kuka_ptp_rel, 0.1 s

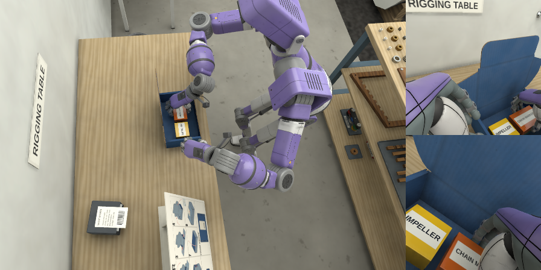R joints 101 13 -90 104 38 -89 89, 493 74 904, 0 0 -100, 100 5 0, 56, tips 15 9 124, 21 80 125, 4 80 125, -13 80 121. L joints 45 55 15 112 90 -89 25, 450 286 1067, -10 -57 -82, -98 18 0, 21, tips 15 -29 124, 21 -65 126, 4 -65 125, -13 -65 121. Torso joints 424. Base. Camera 535 698 2108, -10 -38 -92, -99 12 6

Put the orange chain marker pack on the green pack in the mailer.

R: GRIP(58.2)
R: SET_index({index_x 0.0, index_y 1.6, index_z 0.3})
R: SET_middle({middle_x 0.0, middle_y 1.2, middle_z 0.1})
R: SET_ring({ring_x 0.0, ring_y 1.4, ring_z 0.3})
L: GRIP(21.3)
